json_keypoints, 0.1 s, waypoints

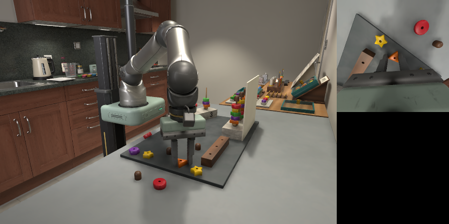R 538 -423 25, 0 0 -100, -77 -64 0, 30. Base. Camera 761 -892 314, -47 84 -28, 87 49 -2
{"arm": {"points": [538.0, -423.1, 144.6, 557.5, -407.4, 24.7, 519.3, -438.9, 24.6]}, "base": [0.0, 0.0, 0.000]}

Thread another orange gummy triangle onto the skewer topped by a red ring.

{"arm": {"points": [538.5, -423.3, 144.9, 555.7, -409.2, 24.9, 521.4, -437.6, 24.9]}, "base": [0.0, -0.6, 0.000]}
